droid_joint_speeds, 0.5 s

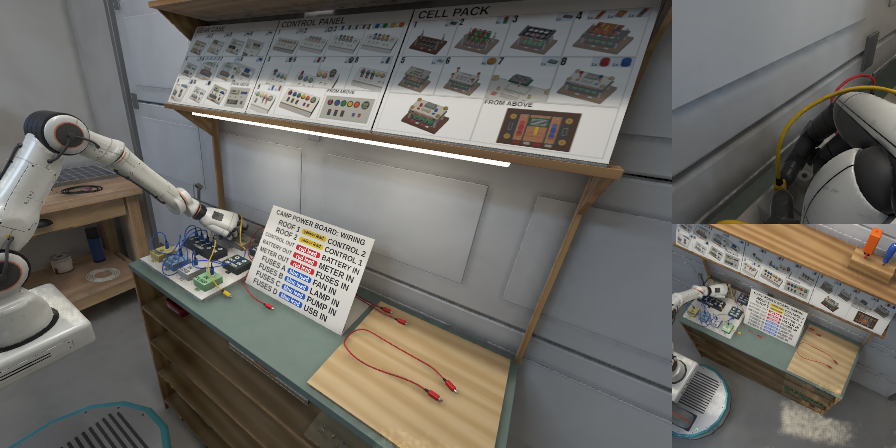R joints -10 30 107 94 -31 -2, 788 42 57, 55 26 -80, 44 -90 1, 0, tips 25 51 154, 27 79 156, 10 64 89, -14 61 79, -31 60 72. Torso joints 489. Base. Camera 2 -977 662, 77 49 -40, 56 -83 6

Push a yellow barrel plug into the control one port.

[0.00, 0.04, 0.00, -0.07, 0.00, 0.09, 1.00, 0.000, 0.005, -0.003, 0.001, -0.006, -0.005, 0.000, 0.000, 0.000, 0.000, 0.000, 0.000, 0.000, 0.000, 0.000, 0.000, 0.000, 0.000, 0.000]
